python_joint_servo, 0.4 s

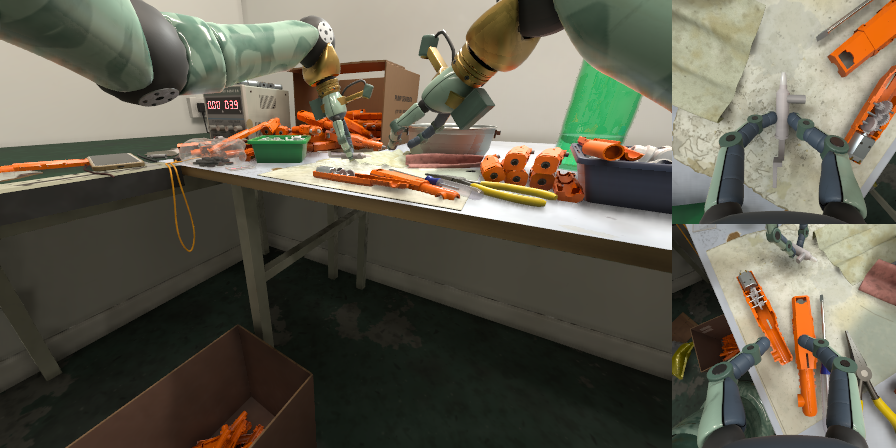R joints 69 3 -54 97 49 -77 97, 452 156 60, 31 64 -70, 90 -44 0, 22, tips 0 -17 96, 0 16 97. L joints 83 48 -55 66 87 -91 35, 532 275 29, 13 -32 -94, -93 -37 0, 6, tips 0 8 96, 0 -10 96. Torso joints 181. Head 32 23. Camera 119 49 96, 78 48 -39, 52 -85 0
right.servo_j([1.202, 0.045, -0.935, 1.685, 0.849, -1.344, 1.695])
right.gripper.move(0.022)
right.move_thumb(0.000, -0.017, 0.096)
right.move_index(0.000, 0.016, 0.097)
left.servo_j([1.447, 0.844, -0.964, 1.157, 1.511, -1.593, 0.616])
left.gripper.move(0.006)
left.move_thumb(0.000, 0.008, 0.096)
left.move_index(0.000, -0.010, 0.096)
torso.move(0.181)
head.move(0.552, 0.401)

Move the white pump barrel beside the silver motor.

left.servo_j([1.462, 0.820, -0.965, 1.125, 1.550, -1.689, 0.343])
left.gripper.move(0.000)
left.move_thumb(0.000, 0.003, 0.094)
left.move_index(0.000, -0.002, 0.094)
